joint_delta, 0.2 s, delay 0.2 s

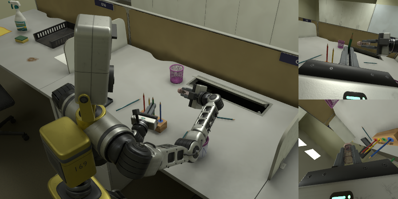R joints 56 -3 -24 48 88 -71 -134, 589 92 203, 6 97 -25, -49 -19 -85, 21. L joints 9 9 -61 121 96 92 62, 396 106 208, 88 46 11, 47 -88 -3, 5. Torso joints 365. Base. Camera -295 -743 1053, 50 63 -59, 77 -64 -4

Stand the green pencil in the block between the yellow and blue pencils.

R500500500500500500500491 L483493507513560488504495 B500500500
